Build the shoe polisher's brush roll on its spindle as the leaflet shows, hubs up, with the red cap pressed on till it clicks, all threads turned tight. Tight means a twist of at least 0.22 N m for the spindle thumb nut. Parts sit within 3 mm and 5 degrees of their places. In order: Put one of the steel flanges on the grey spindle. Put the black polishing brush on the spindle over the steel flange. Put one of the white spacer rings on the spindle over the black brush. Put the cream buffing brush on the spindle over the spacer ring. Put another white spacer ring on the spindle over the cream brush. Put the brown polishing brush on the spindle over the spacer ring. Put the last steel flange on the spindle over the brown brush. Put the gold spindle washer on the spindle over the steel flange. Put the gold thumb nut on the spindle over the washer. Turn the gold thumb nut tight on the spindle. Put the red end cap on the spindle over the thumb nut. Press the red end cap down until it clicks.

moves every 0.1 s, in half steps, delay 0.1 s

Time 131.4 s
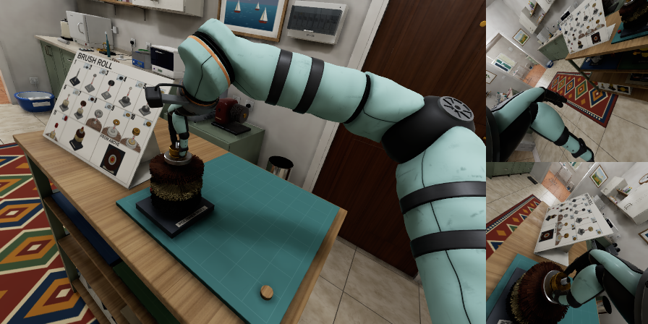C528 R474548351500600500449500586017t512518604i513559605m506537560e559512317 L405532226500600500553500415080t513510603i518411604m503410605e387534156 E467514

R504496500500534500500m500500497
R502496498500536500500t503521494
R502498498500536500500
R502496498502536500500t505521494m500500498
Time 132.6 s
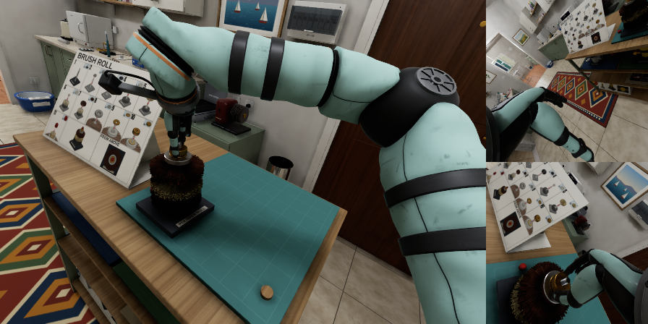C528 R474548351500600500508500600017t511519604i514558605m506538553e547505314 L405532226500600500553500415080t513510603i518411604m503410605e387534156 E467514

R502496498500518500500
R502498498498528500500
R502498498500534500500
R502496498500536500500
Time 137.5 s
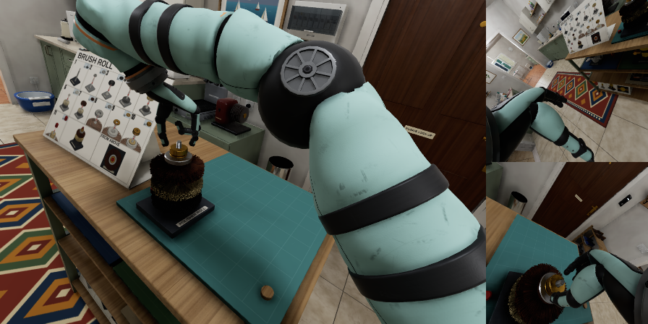C528 R474544351500600500593500537024t512514605i513564605m506536562e515504302 L405532226500600500553500415080t513510603i518411604m503410605e387534156 E467514

R507448480500478500500
R511450485500484500500
R514462497500490500500
R513478517500492500500
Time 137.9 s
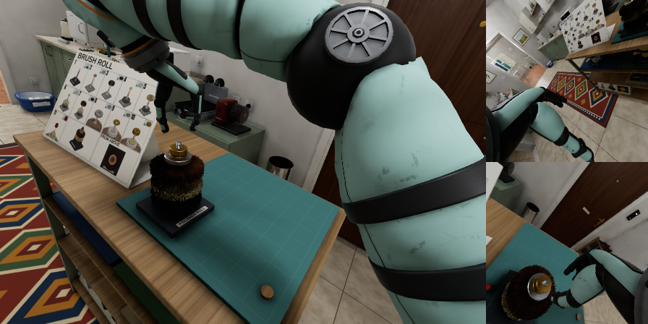C528 R475534348500600500586500551024t512514605i513564605m506536562e520498299 L405532226500600500553500415080t513510603i518411604m503410605e387534156 E467514

R511494534500492500500
R504512548500490500500
R496528554500488500500
R484550553502488500500
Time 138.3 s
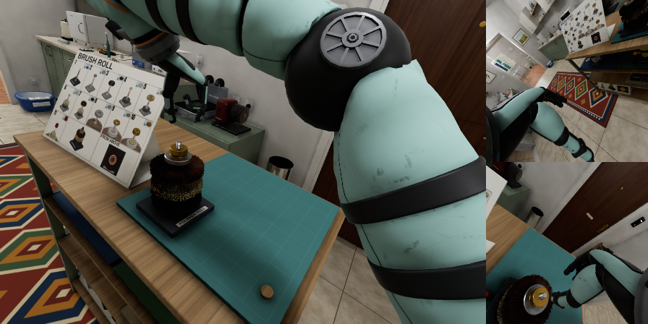C528 R476533355500600500582500557024t512514605i513564605m506536562e519500300 L405532226500600500553500415080t513510603i518411604m503410605e387534156 E467514

R472566547502488502500
R463578534502486502500
R457586522502486500500
R456590510502488500500
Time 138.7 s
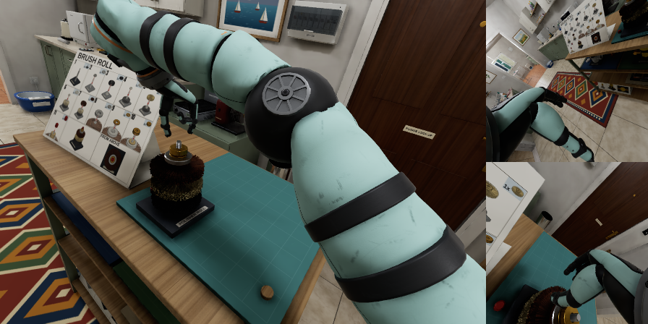C528 R470547365500600500576500564024t512514605i513564605m506536562e512512305 L405532226500600500553500415080t513510603i518411604m503410605e387534156 E467514

R458590500500490502500
R462586492500490502500
R469578489502492502500
R482558491502494502500
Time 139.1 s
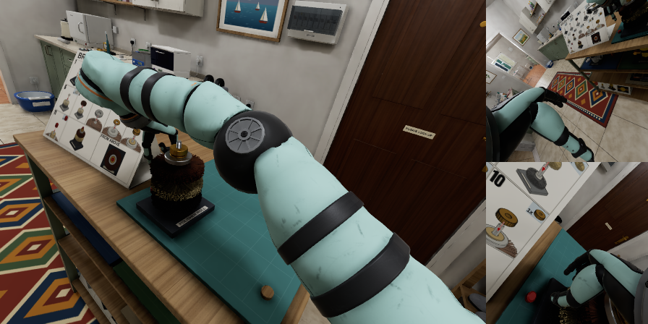C528 R460567366501600500571500570024t512514605i513564605m506536562e506524307 L405532226500600500553500415080t513510603i518411604m503410605e387534156 E467514

R492538494500496502500
R500518496
hold
hold
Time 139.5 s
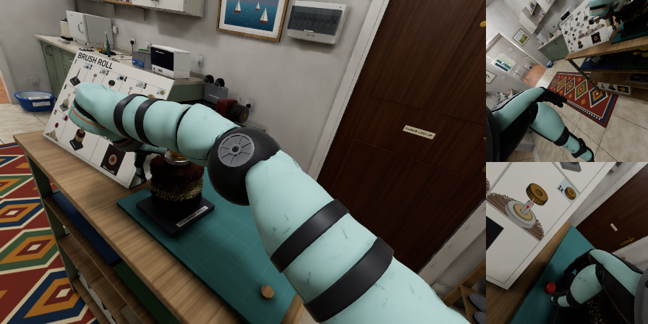C528 R456576364500600500569500573024t512514605i513564605m506536562e505528308 L406532226500600500553500415080t513510603i518411604m503410605e387534156 E467514

hold
R506510498t500503500i500497500
R506524498t501509499i501492499m500500499e502524510
R504530500t500504499i500497499m500500501
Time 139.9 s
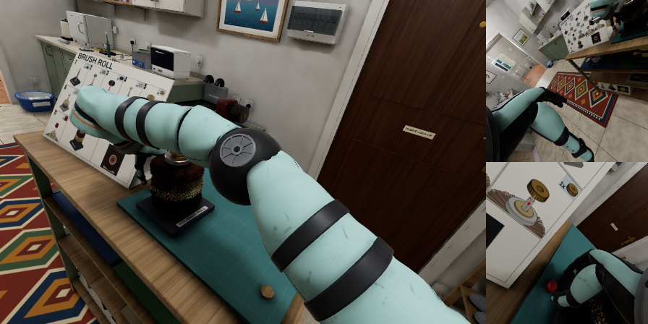C528 R457578365500600500569500573022t512515605i513563605m506536562e505528308 L405532226500600500553500415080t513510603i518411604m503410605e387534156 E467514

R504530500t500499500i500501500
R504522498
R504512496
R504504496
